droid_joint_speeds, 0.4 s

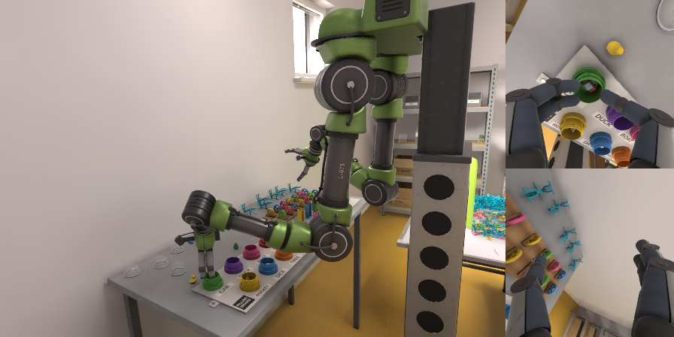R joints 17 -5 138 0 -109 0, 515 -355 224, 86 -27 -43, 42 -12 90, 126, tips 0 -75 146, 12 74 147, -12 74 147. L joints 33 0 112 41 -103 110, 434 365 48, 0 0 -100, 64 -77 0, 26, tips 0 22 129, 12 -21 131, -12 -21 130. Torso joints 593. Base. Camera -166 953 532, 57 -80 -21, -82 -57 -6

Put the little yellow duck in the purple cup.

[0.00, 0.00, 0.00, 0.00, 0.00, 0.00, 0.00, 0.000, 0.000, 0.000, 0.000, 0.000, 0.000, 0.000, 0.000, 0.000, -0.09, 0.31, -0.35, 0.08, -0.25, -0.35, 0.75, 0.000, 0.000, 0.000, 0.000, 0.000, 0.000, 0.000, 0.000, 0.000, 0.000, 0.000, 0.000, 0.000]
